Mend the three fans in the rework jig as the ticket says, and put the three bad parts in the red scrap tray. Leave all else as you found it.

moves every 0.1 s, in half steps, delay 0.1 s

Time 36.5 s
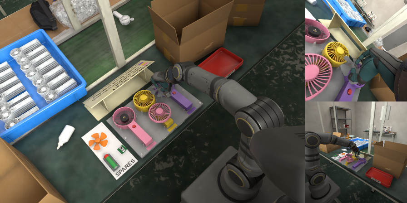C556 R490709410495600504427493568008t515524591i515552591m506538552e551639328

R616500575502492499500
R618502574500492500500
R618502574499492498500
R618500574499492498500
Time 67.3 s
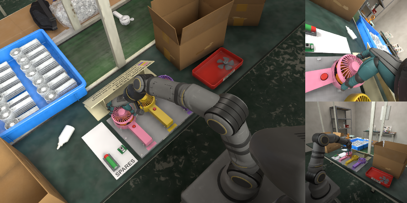C556 R449714385495600500401495514081t513488603i518587605m503587605e533644335

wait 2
R502510499
R502522499
R502528499
R500524500
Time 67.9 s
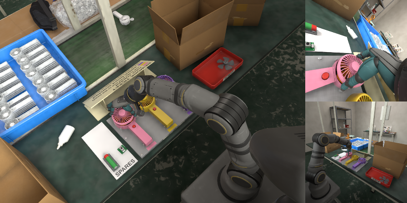C556 R449717384495600500401495514081t513488603i518587605m503587605e533644335

R500516500
R500512500
R500512500
R500514500
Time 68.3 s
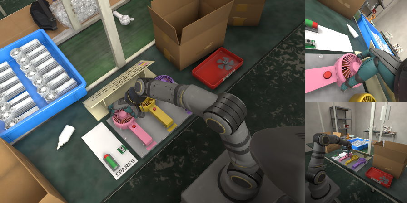C556 R449719384495600500401495514081t513488603i517587605m503586605e532645336

R500516500
R500518500
hold
hold
R500520500t501535503
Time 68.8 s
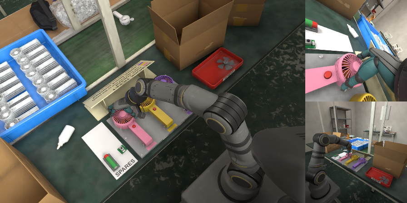C556 R449719384494600501401494514081t513488602i517588605m503586605e532645336

hold
R500522500t501537502i500476504m500487500
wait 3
R500510500t500518504i500488503m501493501
R500502500t499500500i500501500m501500500
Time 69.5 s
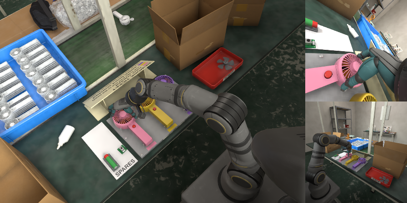C556 R449720384494600501401494514081t513488602i518588605m503586605e532645336

R500500500501500496500t500499500m500501500
Rt500499500i500502500m500502500
Rt500499500i500502499m500502500
Rt500499500i500503499m500503500
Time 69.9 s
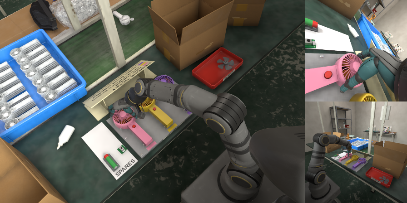C556 R449720384495600501401495514081t512485602i518590604m503588605e532645336

Rt500494497i500510495m500508496
Rt500494496i500514491m500508495
Rt500496497i500507495m501506496
Rt500499499i500502498
